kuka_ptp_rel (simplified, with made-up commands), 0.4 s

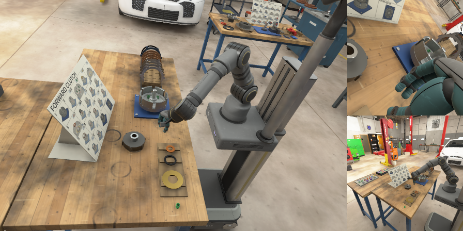R joints -26 31 15 94 -44 77 129, 451 172 986, 0 -1 -100, 34 -94 1, 22, tips 13 22 105, 20 56 105, 6 56 105. Torso joints 589. Base. Camera 590 887 1660, -18 -75 -63, -98 9 17

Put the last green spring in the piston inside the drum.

PTP_REL {A1 -6.78, A2 6.07, A3 4.90, A4 -6.39, A5 -5.87, A6 -0.28, A7 -3.69}
GRIP(21.7)
